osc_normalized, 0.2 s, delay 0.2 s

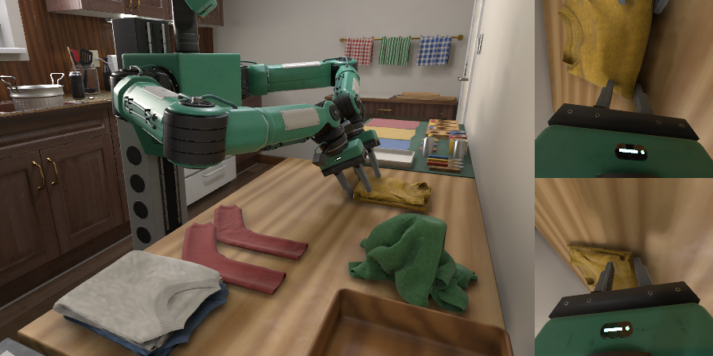R 606 -64 28, 46 21 -87, -89 1 -46, 37. L 608 65 25, 46 -20 -87, -89 -1 -46, 37. Base. Camera 775 -951 352, -41 86 -32, 90 43 -1

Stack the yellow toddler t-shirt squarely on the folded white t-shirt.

[0.016, 0.004, -0.012, 0.000, 0.000, 0.000, 0.55, 0.010, -0.001, -0.011, -0.010, -0.004, 0.000, 0.54, 0.000, 0.000, 0.000]
